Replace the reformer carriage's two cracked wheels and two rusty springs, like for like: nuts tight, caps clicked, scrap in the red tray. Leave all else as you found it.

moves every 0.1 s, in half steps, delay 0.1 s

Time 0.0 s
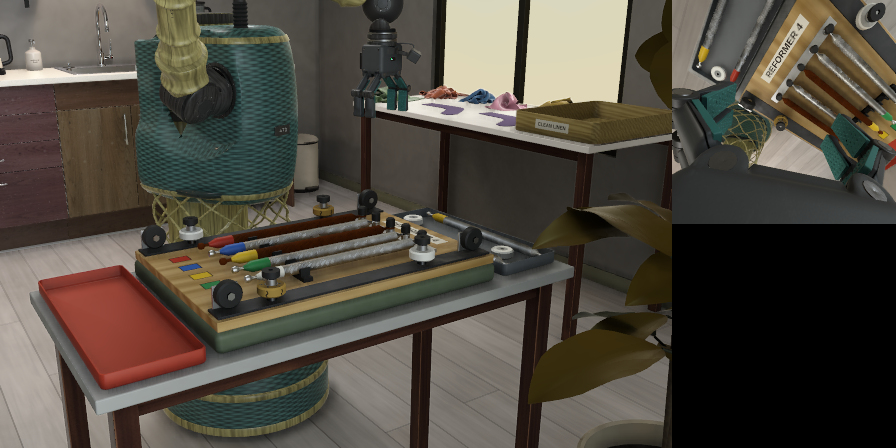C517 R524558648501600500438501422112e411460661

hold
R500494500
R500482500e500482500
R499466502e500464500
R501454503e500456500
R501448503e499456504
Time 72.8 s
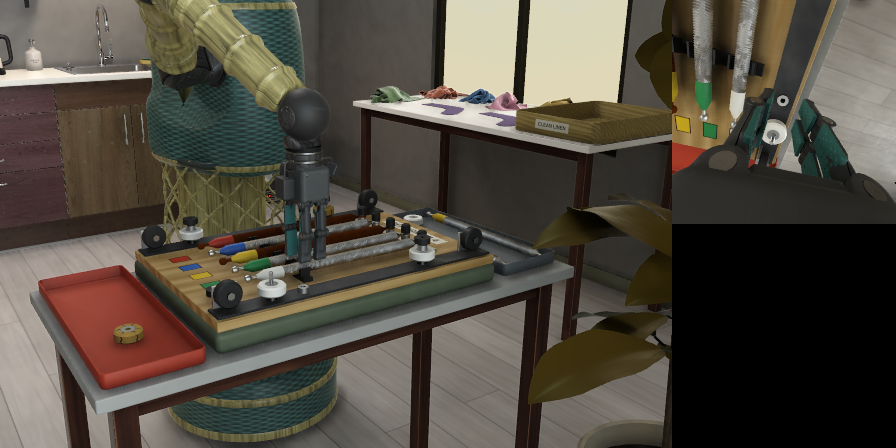C517 R487602550500600500553500416035e411487625

hold
R502504502
hold
hold
hold
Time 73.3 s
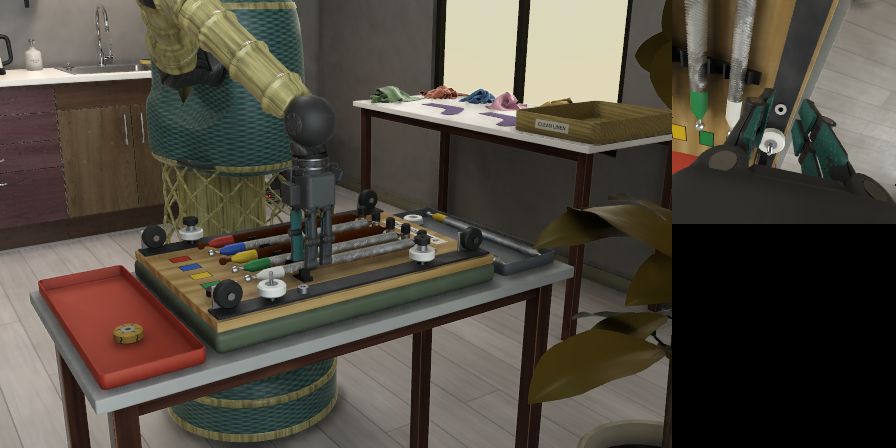C517 R488605551500600500554500416035e412489624

hold
hold
R498512500
R498528498
R498540498
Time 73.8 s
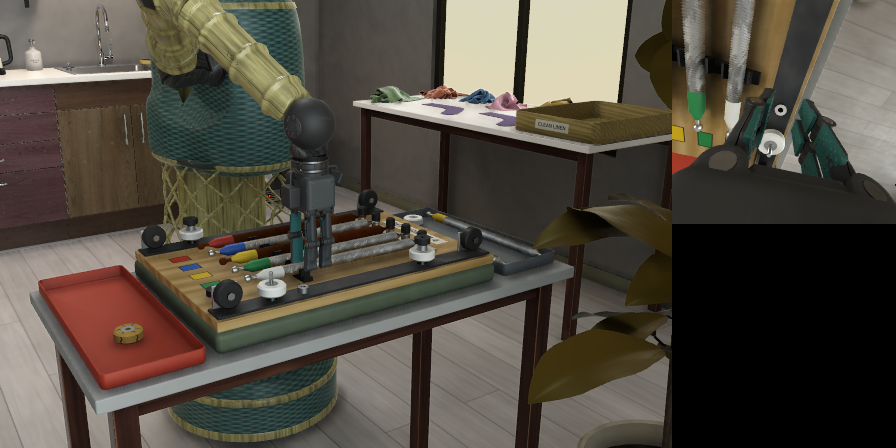C517 R488607551500600500553500416035e412489624

R498544498
R498538502
R500528502
R500514502
hold
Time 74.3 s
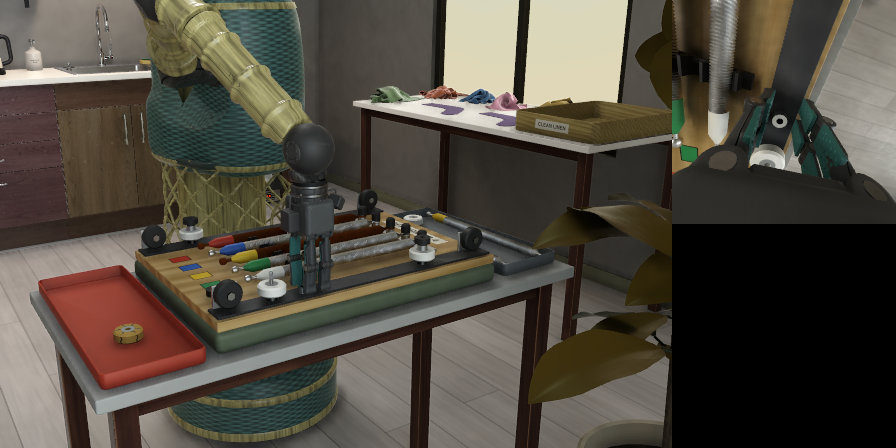C517 R488617551500600500553500415035e415495622

hold
R500498500500500500465
hold
hold
hold
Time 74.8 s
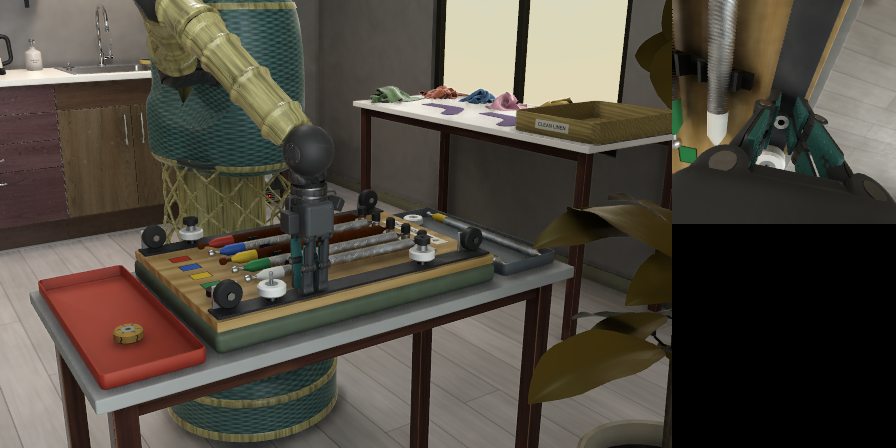C517 R487617550500600500553500415019e415495622

hold
hold
R502484502
R502468502
R498448500
R494440497
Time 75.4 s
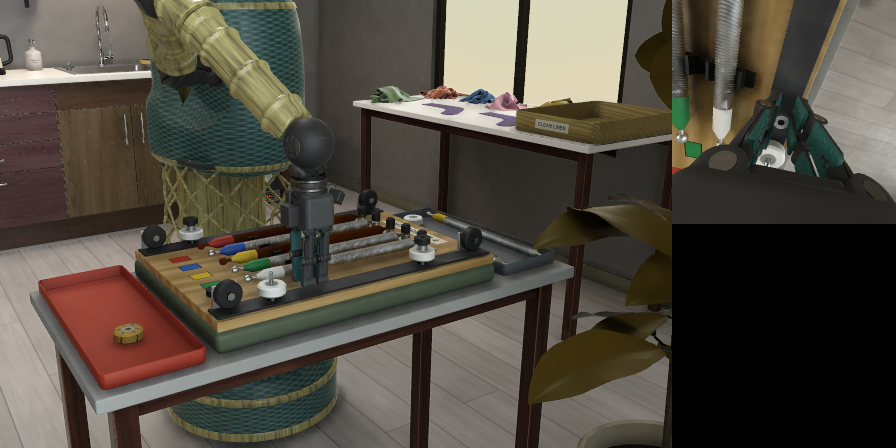C517 R487613551500600500553500416019e414493623

R481444488
R464460478e466488501
R455478471e462500496
R453494471e468508495
R464502478
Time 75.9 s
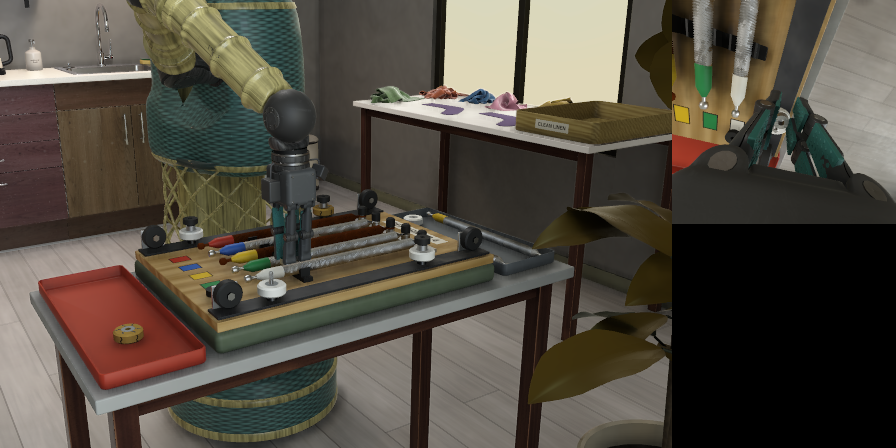C517 R479602545500600500553500416019e407488624

R479506488
R490504495
hold
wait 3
R500498500
R498500500
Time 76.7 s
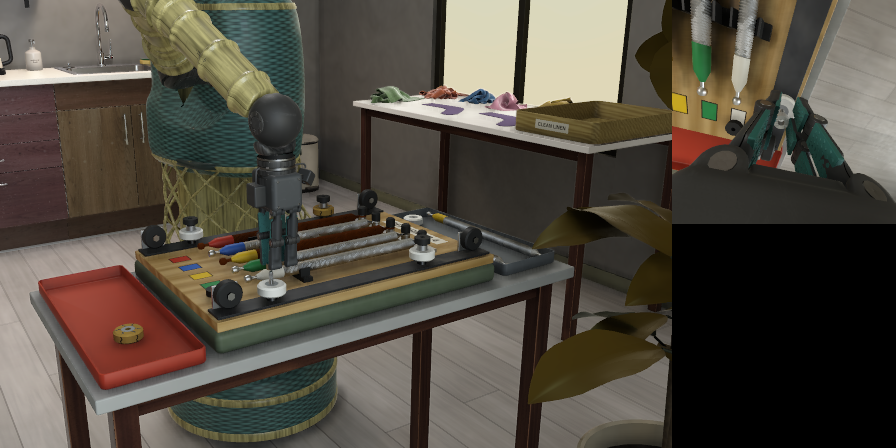C517 R475603543500600500553500416019e404490623

R498504500
R498508500
R500508502
R500510502
R500510502
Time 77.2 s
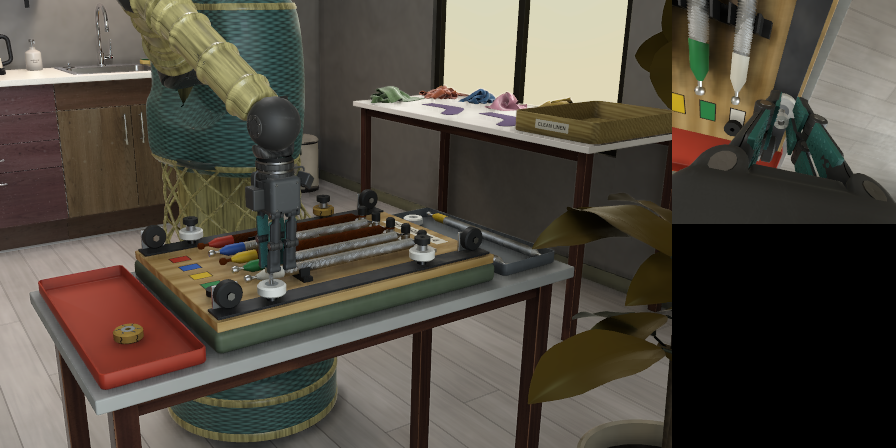C517 R474605542500600500553500416019e403491622

R502510502
R502508502
R500508500
R500508500
R500510502
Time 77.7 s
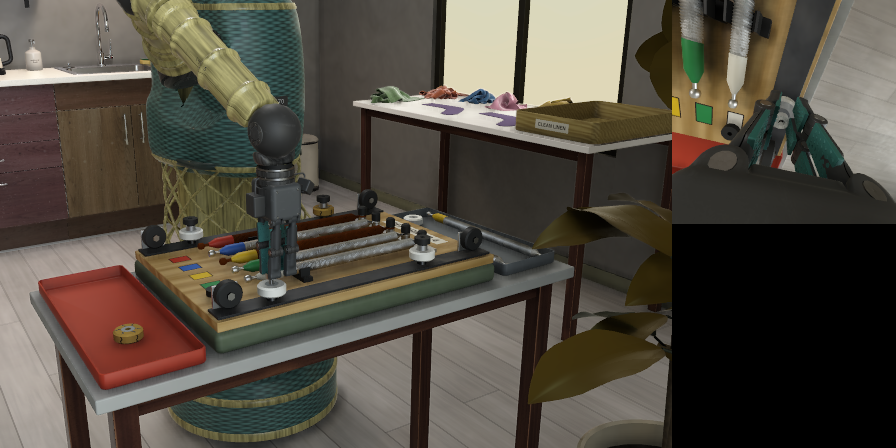C517 R474607542500600500553500416019e404492622

R502510502
R502508500
R502506500
hold
R500502502
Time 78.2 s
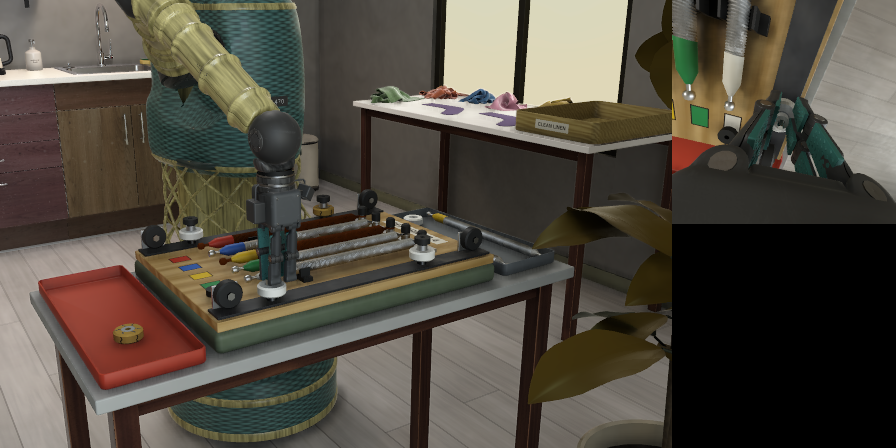C517 R474610542500600500553500415019e405494622

hold
hold
R500502502500500500514
hold
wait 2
R500488500
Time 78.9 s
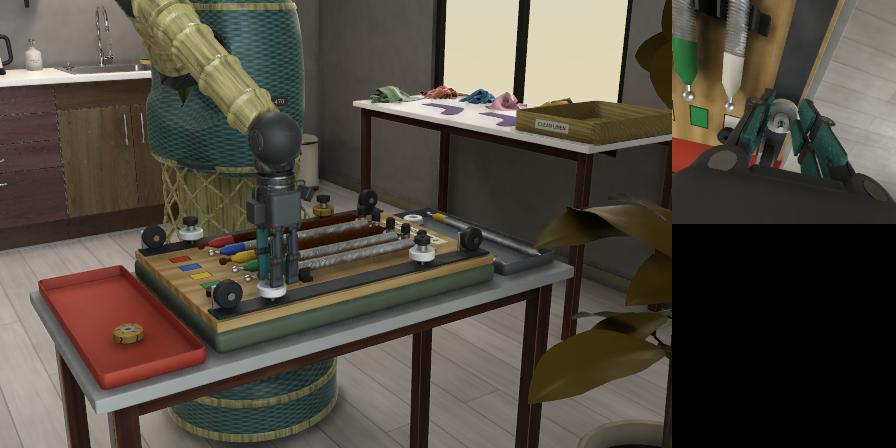C517 R474610543500600500554500416033e405494622

R502470500
R498458502500500500513
R489452505
R473464505
R453482507
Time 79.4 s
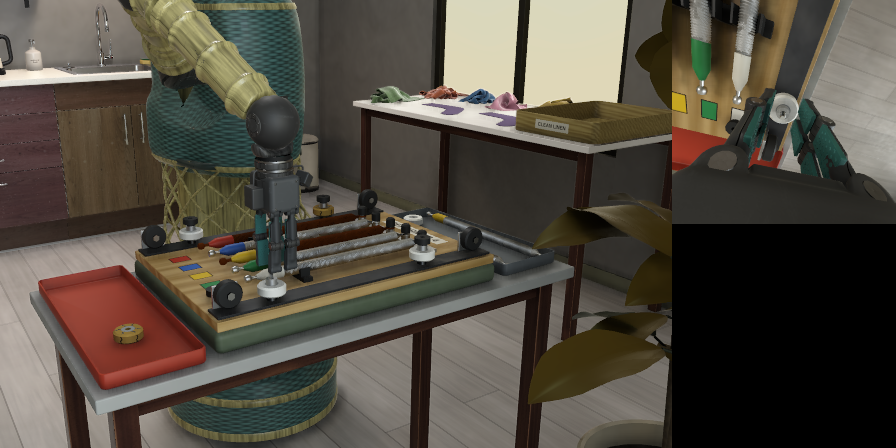C517 R473603543500600500554500416033e403489623

R430498513e435484506
R412498516e419484508
R412500516
R428504513
R451516509
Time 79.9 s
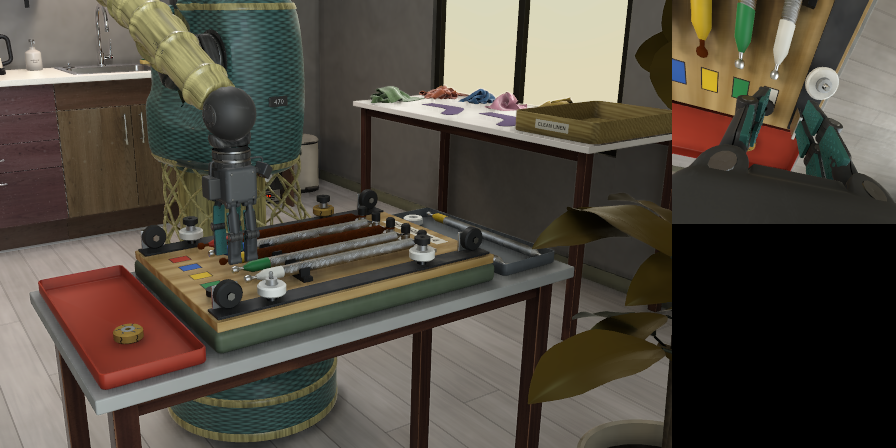C517 R454601546500600500554500416046e385484625

R473528505
R490528503
R498512500500502500500
hold
R500496502
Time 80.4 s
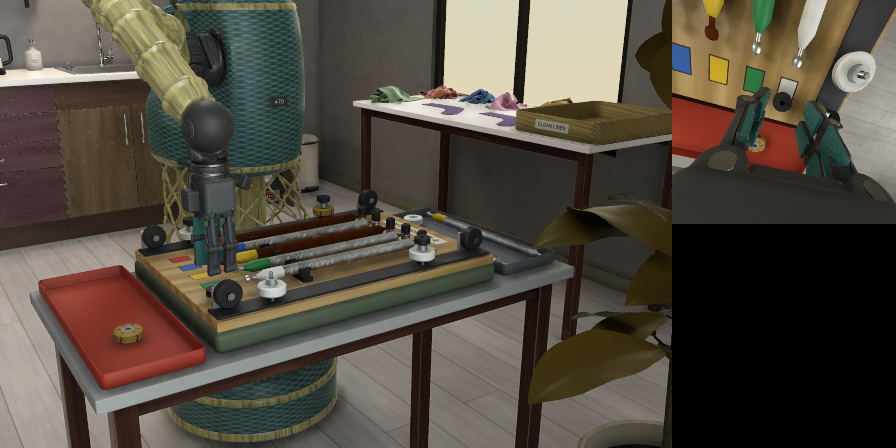C517 R447606547500600500553500415046e380485625

hold
hold
hold
hold
R500514500
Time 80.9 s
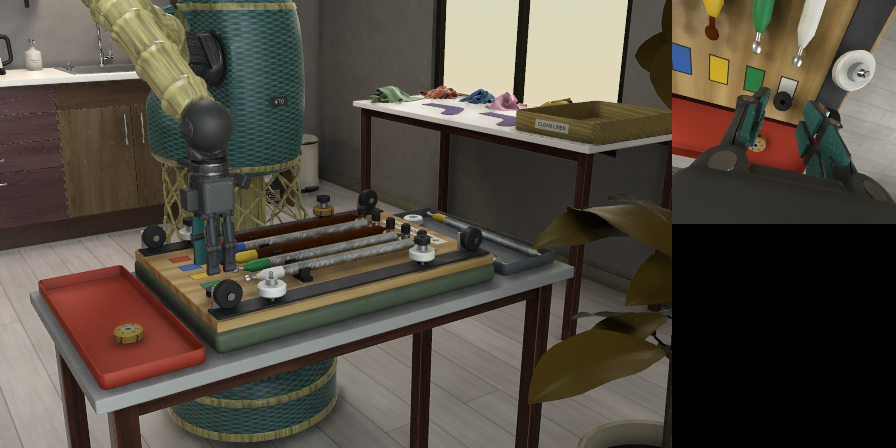C517 R446606547500600500553500415046e380485626

R498530500500498500500
R498540500
R498542500
R500538502
R500530502
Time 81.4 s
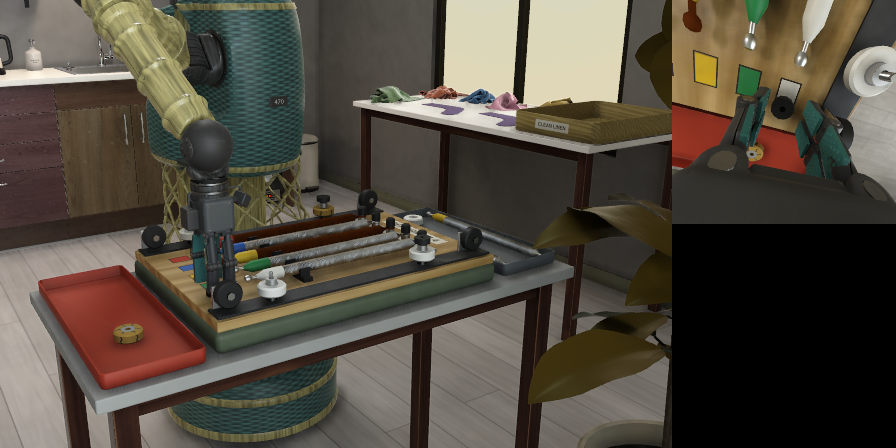C517 R446615547500600500553500416046e382489624

R500516500
hold
R500498502
R500498502500500502460
R500498502500500502460
